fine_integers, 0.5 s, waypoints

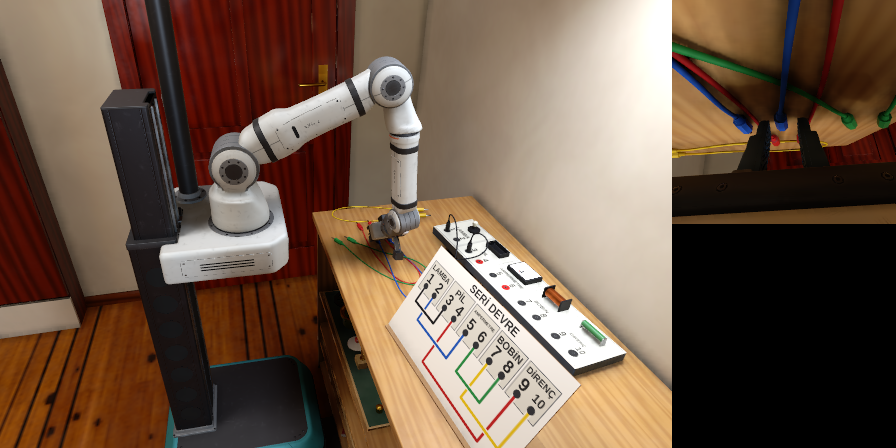R 470 124 21, -9 70 -71, -99 -12 1, 27. Base. Camera 85 -1037 817, 18 83 -53, 98 -20 2
46958,12362,2150,-18801,16722,7816,2746,0,0,0

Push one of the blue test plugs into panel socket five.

46953,12265,1308,-18775,16706,7854,2746,16,0,0
